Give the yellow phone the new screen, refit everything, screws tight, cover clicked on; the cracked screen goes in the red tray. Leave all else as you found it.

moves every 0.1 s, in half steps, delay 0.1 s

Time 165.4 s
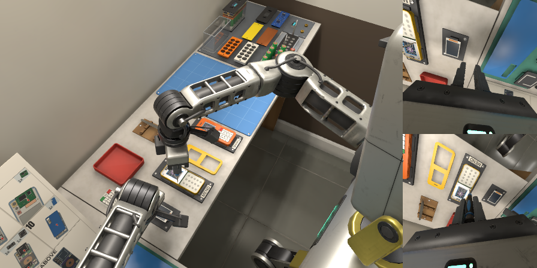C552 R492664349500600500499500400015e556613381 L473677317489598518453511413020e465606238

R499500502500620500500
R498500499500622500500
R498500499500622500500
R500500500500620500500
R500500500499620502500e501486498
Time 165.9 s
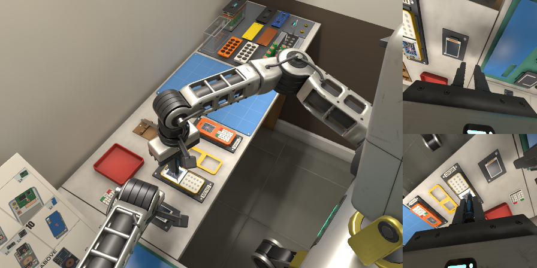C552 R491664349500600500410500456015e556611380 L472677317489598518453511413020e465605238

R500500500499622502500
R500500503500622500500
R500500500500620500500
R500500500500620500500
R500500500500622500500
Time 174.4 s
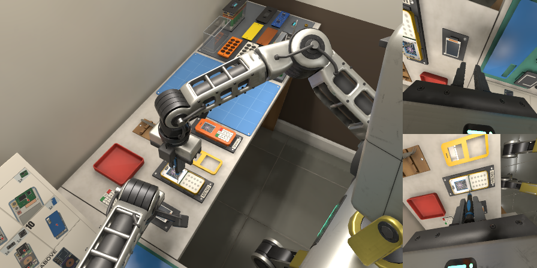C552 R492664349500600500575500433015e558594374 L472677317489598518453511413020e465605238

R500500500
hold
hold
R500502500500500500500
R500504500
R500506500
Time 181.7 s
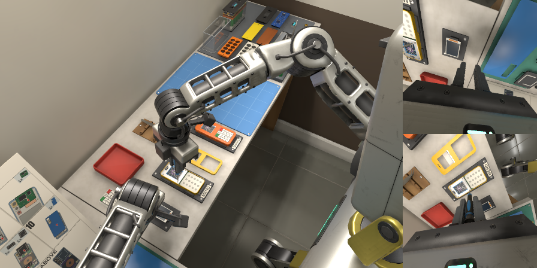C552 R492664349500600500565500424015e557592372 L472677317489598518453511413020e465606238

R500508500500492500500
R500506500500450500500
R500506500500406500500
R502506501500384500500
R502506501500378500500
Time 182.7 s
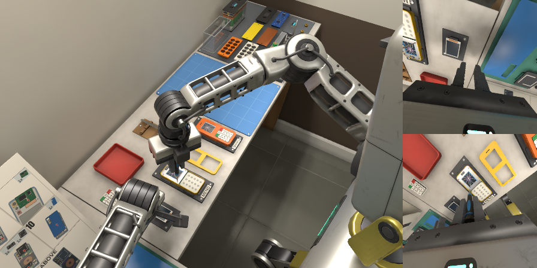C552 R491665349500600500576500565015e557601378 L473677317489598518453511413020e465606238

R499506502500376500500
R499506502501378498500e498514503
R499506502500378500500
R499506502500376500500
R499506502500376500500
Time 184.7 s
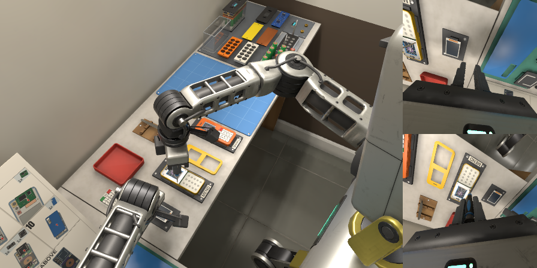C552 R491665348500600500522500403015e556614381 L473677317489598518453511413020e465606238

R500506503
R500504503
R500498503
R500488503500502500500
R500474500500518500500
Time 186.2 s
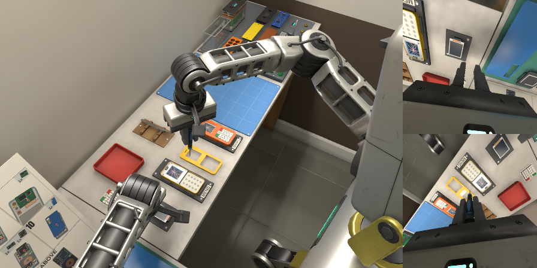C552 R501652364500600500404500472015e569604389 L475676321491598516452510413008e465604244

R531498548500596500500 L542496575488502493500e512488604
R531496545500594500500 L547500582488504493500e518496609
R532496546500594500500 L546500580488504493500
R532496546500596500500 L544504579488504493500
R532498546500596500500e540488514 L539512572489502494500
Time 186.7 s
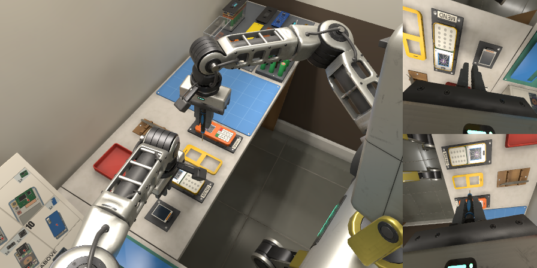C552 R510651376500600500417500556015e580602394 L487675342498600504450502413008e470603272

R532498546500596500500e541486512 L528528548493502497500
R532496546500596500500 L514538524
R531496545500596500500 L504528508
R529496544500592500500
R527498537500576500500 L500500500500500500500
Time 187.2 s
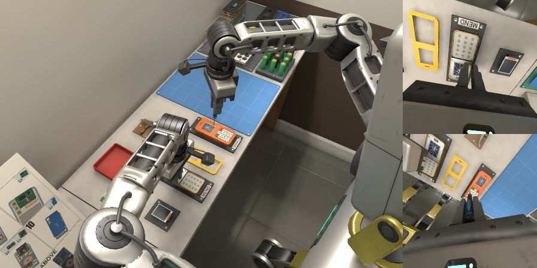C552 R518650389500600500490500600015e590600398 L491682349500600500450500414008e473608282

R522498530500554500500 L498500499
R512500517500530500500
hold
R500500500
hold
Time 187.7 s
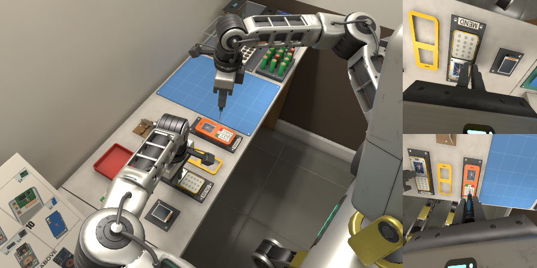C552 R521650393499600500517500599015e593600398 L491682349500600500450500414008e473608282

L500502500
L499506502
L499512502500502500500
L499512502
L500508500
L500504500
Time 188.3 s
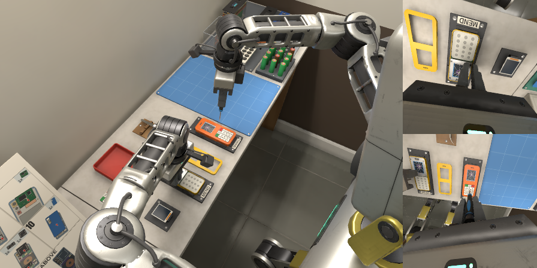C552 R521650393499600500516500599015e593600398 L490684349500600500449500414008e473609282

hold
hold
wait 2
L500500500500500500503
L500500500500500500503
L500500500500500500496
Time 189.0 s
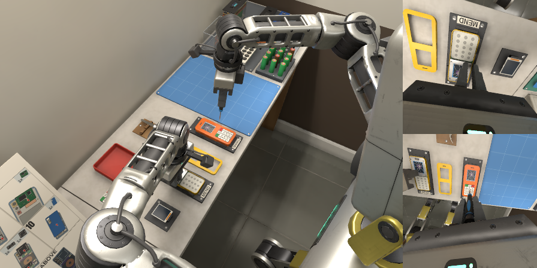C552 R521650393499600500516500599015e593600398 L490684349500600500449500414011e473609282

hold
hold
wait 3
L500500500500500500497
hold
hold
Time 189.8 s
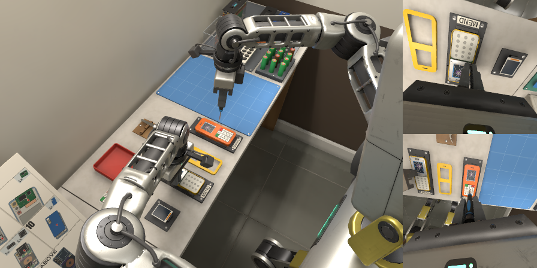C552 R521650393499600500516500599015e593600398 L490684349500600500449500414003e473609282

hold
hold
hold
L500500500500500500509
hold
hold
hold
hold
L500500500500500500504
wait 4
L500494500
L500488500
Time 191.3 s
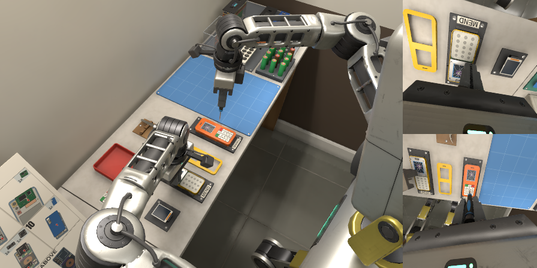C552 R521650393499600500516500599015e593600398 L490684349500600500449500414003e473609282

L500488500
hold
L500500500
hold
hold
L503492480500500500509
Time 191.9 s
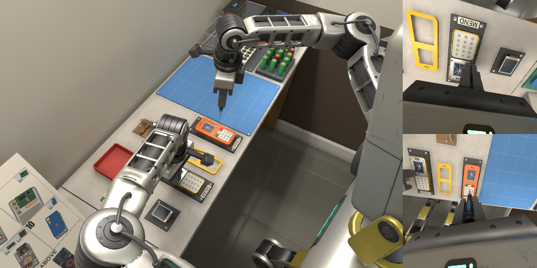C552 R521650393499600500516500599015e593600398 L490682349500600500449500414003e473608282

L507486459
L507494447e484482456
L508512445e484490456
L506528461e489504476
L501534486e494514495
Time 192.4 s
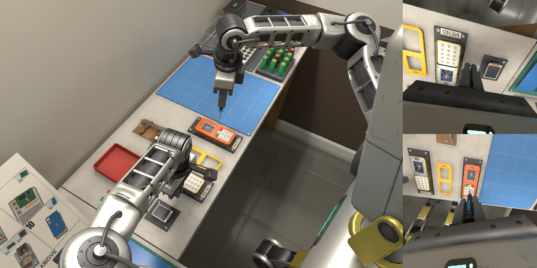C552 R521650393499600500516500599015e593600398 L492683338500600501449500414004e469606273

L500528497e498512503
L500516500
L500506500
hold
hold
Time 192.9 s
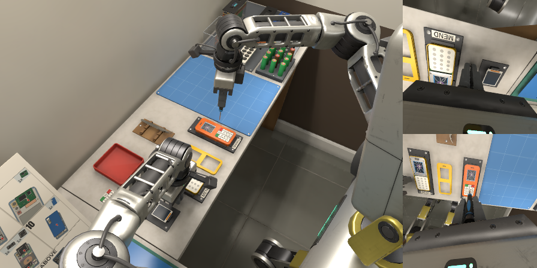C552 R521650393499600500516500599015e593600398 L492688337500600500449500414004e469608273

hold
hold
L500500500500500500510
L500500500500500500505
hold
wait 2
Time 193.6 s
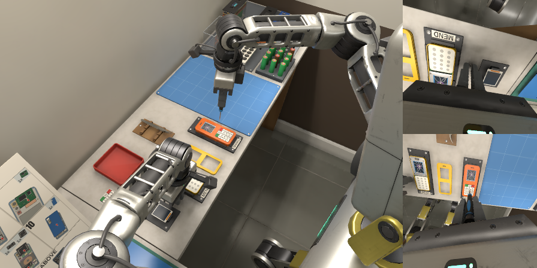C552 R521650393499600500516500599015e593600398 L492688337500600500449500414007e469608273

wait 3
L500498500
L500494500
L500490500
L500488500
L499490502
hold
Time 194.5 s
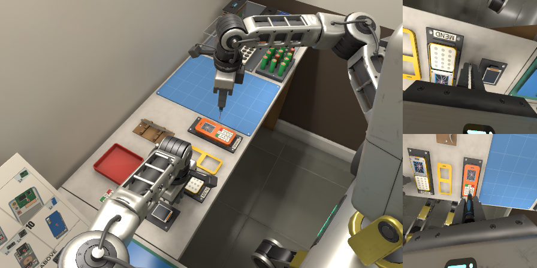C552 R521650393499600500516500599015e593600398 L492685337500600500449500414007e469607273

hold
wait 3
L493480512
L483462527
L465468554
L451490574
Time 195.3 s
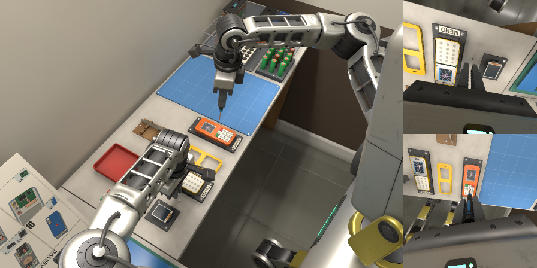C552 R521650393499600500516500599015e593600398 L489680341500600500449500414007e471606276

L454508571e522522553
L463514555e521520545
L481510531
hold
hold
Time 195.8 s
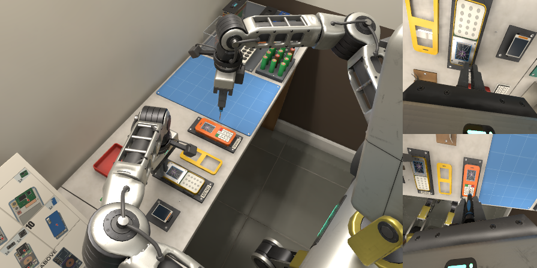C552 R521650393499600500516500599015e593600398 L480682355500600500449500414007e475611285

hold
hold
L497506500
L498512499499498502500
L500512500498498503500
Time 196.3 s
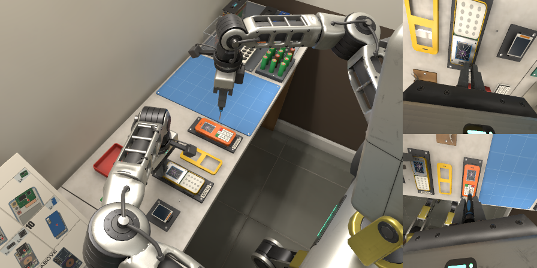C552 R521650393499600500516500599015e593600398 L480683355500600500449500414007e474611285

L502508501
hold
hold
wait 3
L500500500502500497500
L500500500504500495500
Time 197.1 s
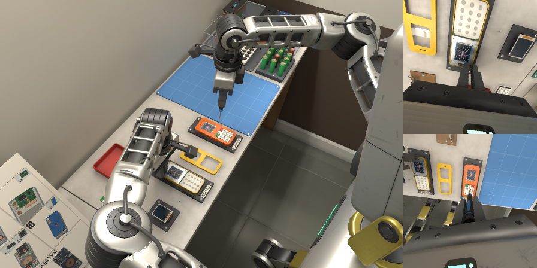C552 R521650393499600500516500599015e593600398 L480684355499600499450499414007e475612286

hold
hold
hold
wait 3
L501502498
L501502498500500503500
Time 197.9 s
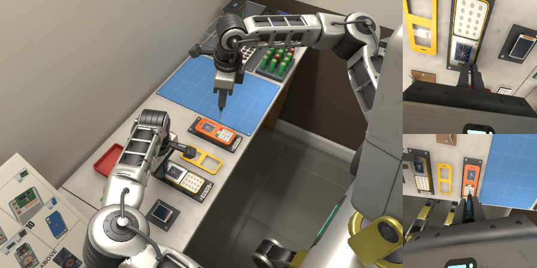C552 R521650393499600500516500599015e593600398 L480684355501600501450501414007e474612285

hold
L500500500500500500500
hold
hold
L500500500500500500503
L500500500500500500503
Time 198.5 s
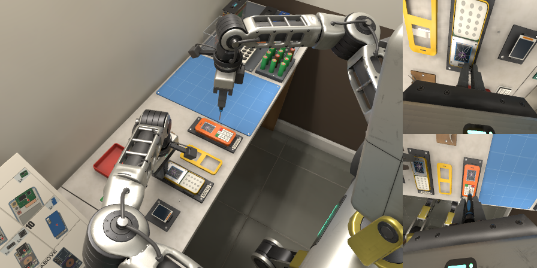C552 R521650393499600500516500599015e593600398 L480684355500600501450501414007e474612285

L500500500500500500503
L500500500500500500496
hold
hold
hold
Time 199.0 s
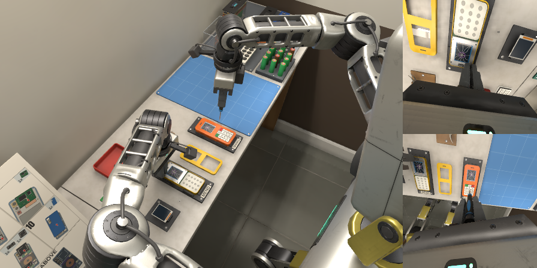C552 R521650393499600500516500599015e593600398 L480684355500600501450501414004e474612285

hold
L500500500500500500497
hold
hold
L500500500500500500504
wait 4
L500494500
L500488500
L500490500
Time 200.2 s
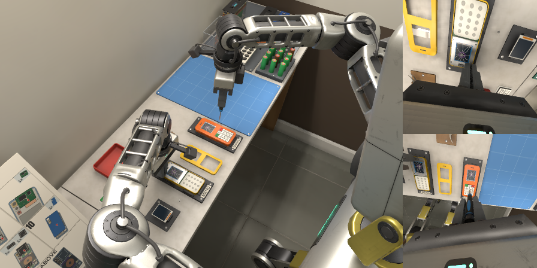C552 R521650393499600500516500599015e593600398 L480683355500600501450501414003e474611285

hold
hold
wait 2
L512490479500500500509
L525482453
L537486432e480468445
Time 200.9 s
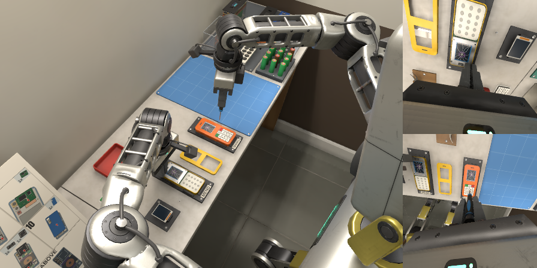C552 R521650393499600500516500599015e593600398 L482681352500600501450501414003e472609280

L542502426e481474447
L531526445
L514542473
L505538491
L501520498
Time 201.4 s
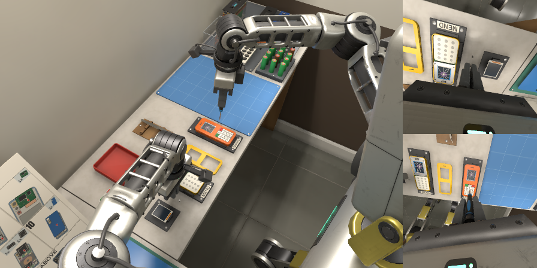C552 R521650393499600500516500599015e593600398 L489686339500600501450500414004e469608273

L500508500
hold
hold
hold
hold
L500498500500500500510
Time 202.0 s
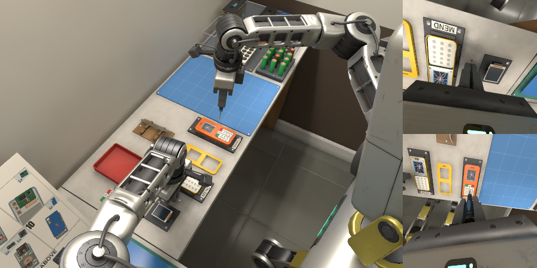C552 R521650393499600500516500599015e593600398 L489688339500600501450501414004e469609274

L500498500500500500505
L500500500500500500497
hold
hold
L500500500500500500497
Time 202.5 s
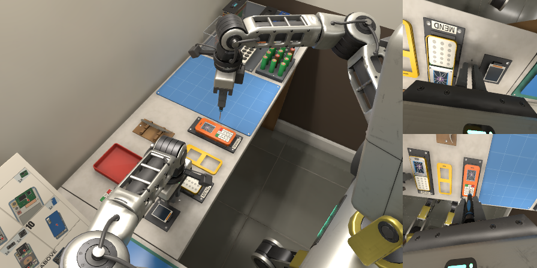C552 R521650393499600500516500599015e593600398 L489688339500600501450501414011e469609273

hold
L500500500500500500503
L500498500
L500494500
L499490502
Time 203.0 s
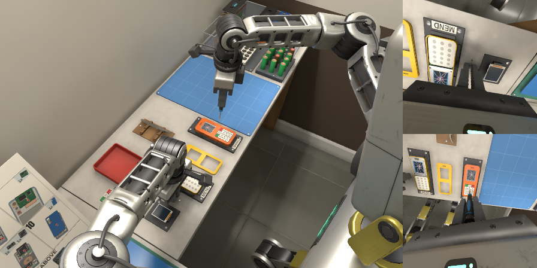C552 R521650393499600500516500599015e593600398 L489687339500600501450501414007e469608273

L500488500
L500490500
hold
hold
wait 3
L500480510
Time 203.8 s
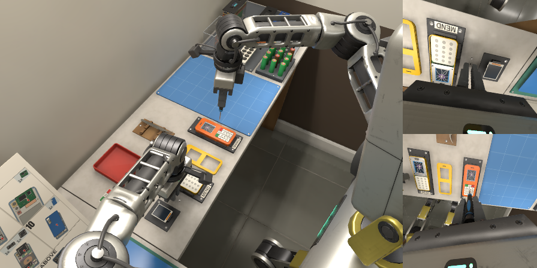C552 R521650393499600500516500599015e593600398 L489685339500600501450501414007e469608273

L498464522
L494470546
L491488572
L488498585498500499500e535516572
L488500585e539520572
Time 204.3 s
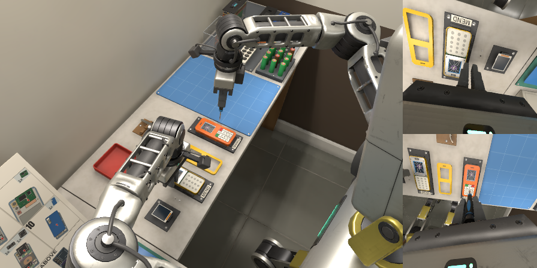C552 R521650393499600500516500599015e593600398 L488680351500600501450500414007e474608284

L491508569e537520560
L493514551
L494512526
hold
hold
